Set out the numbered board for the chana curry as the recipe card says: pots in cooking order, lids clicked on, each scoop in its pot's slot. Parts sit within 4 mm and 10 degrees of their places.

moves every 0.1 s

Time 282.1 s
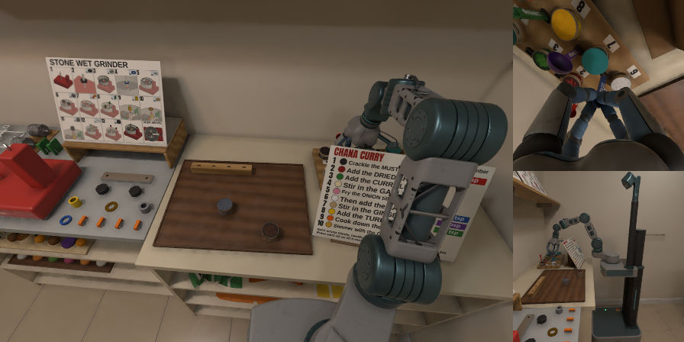C548 R583644404498597525400498498017t500483656i507500656m500519656r482500657e573557320 E505548

R498504501m502476486
R499503501i483500490m502476486
R499503501m502476486
R499503501m502476486
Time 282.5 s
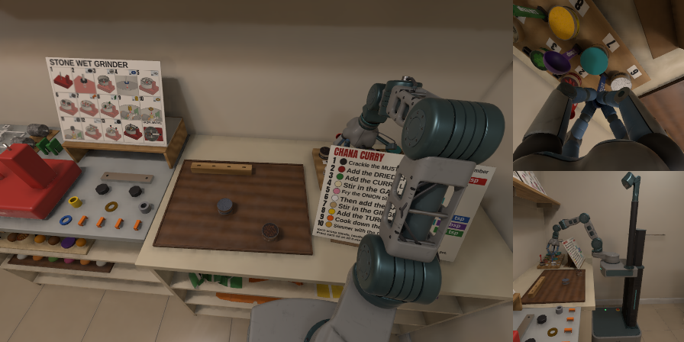C548 R583646404498597525400498498017t500483656i507500656m500519656r482500657e573558321 E505548

R500504500m502476486
R500505499m502476486
Rm502476486
Rm502476486
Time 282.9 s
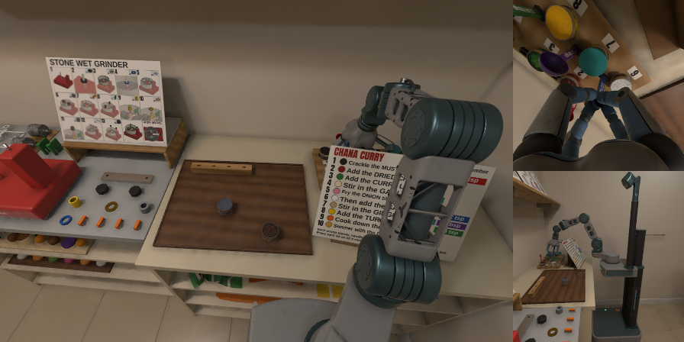C548 R583647404498597525400498498017t500483656i507500656m500519656r482500657e573558321 E505548

Rm502476486
Ri484500490m502476486
Rm502476486
R501502500501500500500m502476486
R501506499504500500500m502476486
R501508498504500500500m502476485
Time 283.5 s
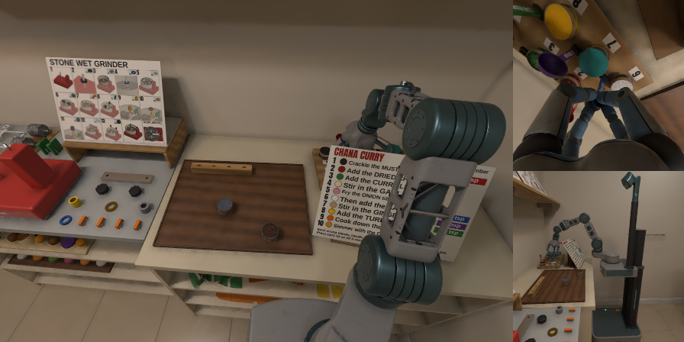C548 R583649404498596528400498498017t500483656i507500656m500519656r482500657e574558321 E505548

R500508499m502476485
R500506500501500500500m502476485
R500504501m502476486
Rm502476486
